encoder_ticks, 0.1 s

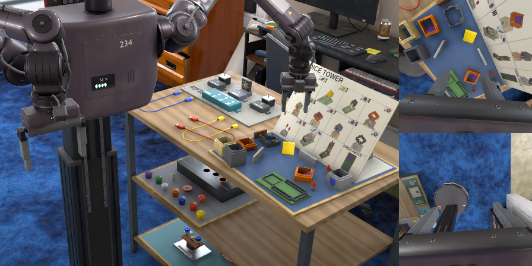R joints -14 132 36 128 -73 41 153, 366 -248 1211, 0 0 -100, 0 -100 0, 110. L joints 33 130 -81 103 -44 24 44, 141 640 1019, 0 -1 -100, 53 85 -1, 62. Torso joints 828. Base. Camera 1440 -571 1861, -74 48 -48, 53 85 2
1889,3548,2457,3508,1218,2509,3793,110,2425,3522,1127,3221,1543,2317,2551,62,828,0,0,2048

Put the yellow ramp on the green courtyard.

1889,3548,2457,3508,1218,2510,3793,110,2415,3467,1030,3157,1641,2309,2486,62,828,0,0,2048
